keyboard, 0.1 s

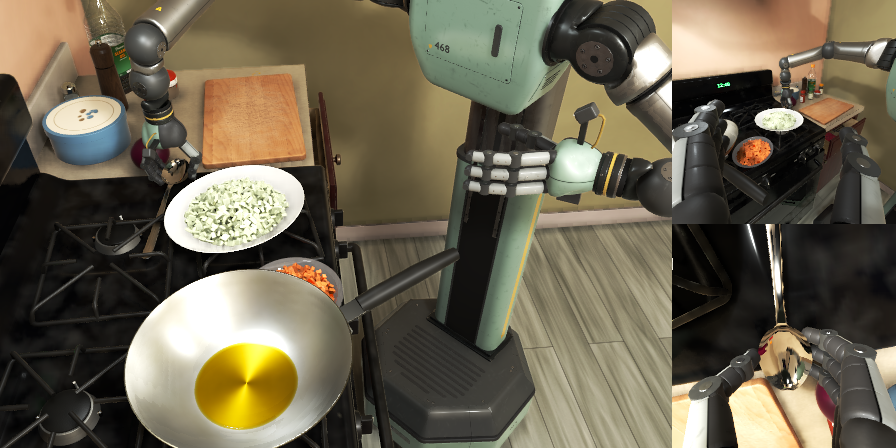R -368 804 1085, 2 100 5, -100 2 8, 53, tips 0 -36 145, 23 28 146, 0 34 147, -23 30 146. L 222 506 731, -87 7 49, 49 10 86, 126, tips 0 76 145, 23 -74 147, 0 -74 147, -23 -74 147. Camera 840, -1 66 75, 100 1 0

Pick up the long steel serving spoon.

R> d3 w7 e1 x15 L> a8 f1 w3 k2 j1 x2 thumb 0 -3 0 index 0 4 0 middle 0 4 0 ring 0 4 0
